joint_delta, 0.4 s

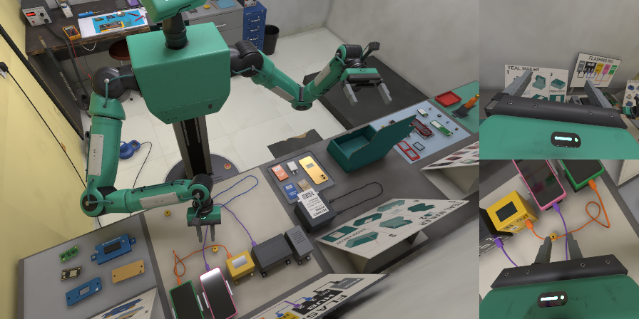R joints 50 24 -65 110 27 -103 81, 587 -87 919, 48 -13 -87, -27 -96 -1, 32. L joints 3 46 53 128 -102 73 -1, 465 521 1274, 97 -21 -13, -20 -98 7, 110. Torso joints 676. Base. Camera 892 -94 1816, -53 22 -82, 35 94 2

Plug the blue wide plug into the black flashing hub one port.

R529439437493520378737500 L500501500500500500501500 B500500500
